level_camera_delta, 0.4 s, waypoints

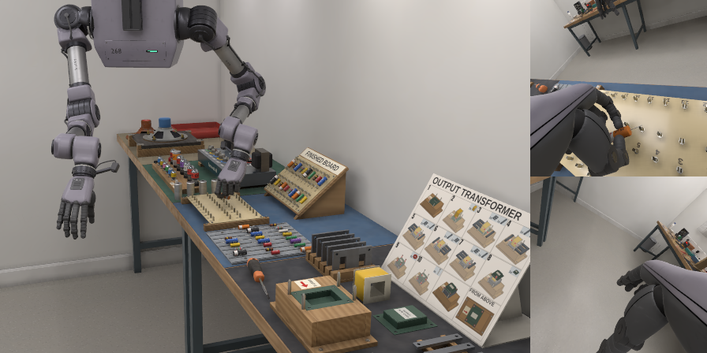R -492 615 1684, -1 100 0, -3 0 -100, 96, tips 15 -12 123, 26 105 124, 5 106 125, -16 106 122, -40 102 103. L -130 657 2096, -8 99 15, 40 -10 91, 2, tips 15 -33 108, 22 -56 110, 5 -45 63, -12 -43 56, -28 -40 51. Base. Camera 1516, 0 27 96, 100 -1 0

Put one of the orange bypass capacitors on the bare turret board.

R500500500500500500500 L497500572510444493498t500494497i500506497m500500500r500500500l500500500 B500500500
